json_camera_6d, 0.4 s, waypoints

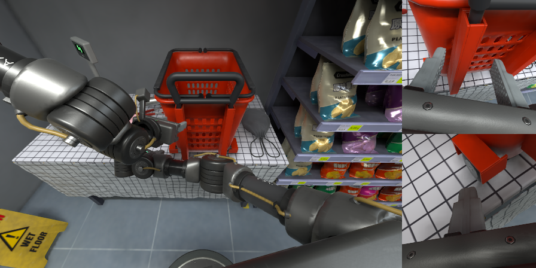R -187 87 717, 34 -8 94, 90 31 -30, 0. L -86 -36 479, 30 -23 93, 94 25 -24, 58. Camera 642, 0 -70 -72
{"right": {"position": [-0.187, 0.087, 0.717], "rotation": [0.264, -0.948, -0.175, 0.903, 0.307, -0.302], "gripper": 0.000}, "left": {"position": [-0.086, -0.036, 0.479], "rotation": [0.174, -0.940, -0.294, 0.939, 0.248, -0.240], "gripper": 0.058}}

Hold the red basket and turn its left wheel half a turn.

{"right": {"position": [-0.187, 0.087, 0.717], "rotation": [0.265, -0.949, -0.174, 0.903, 0.307, -0.301], "gripper": 0.000}, "left": {"position": [-0.076, -0.044, 0.513], "rotation": [0.113, -0.953, -0.280, 0.974, 0.161, -0.157], "gripper": 0.058}}
